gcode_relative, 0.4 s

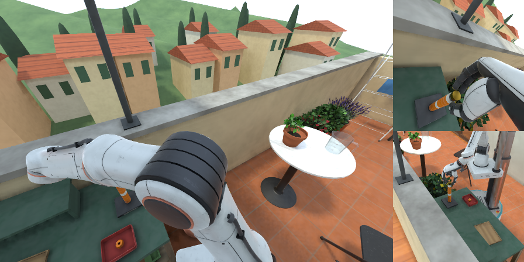R 469 424 998, -2 -2 -100, 90 -43 -1, 36, tips 21 38 177, 33 95 178, 9 95 178, -14 56 92, -30 56 84. Base. Camera 25 142 1565, 77 -16 -62, -20 -98 0

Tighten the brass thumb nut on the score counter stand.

G91 G1 X-0.2 Y-1.3 Z0.5 A0.2 B0.3 C36.5 S35.9
M100 (ring) -0.9 1.0 1.8
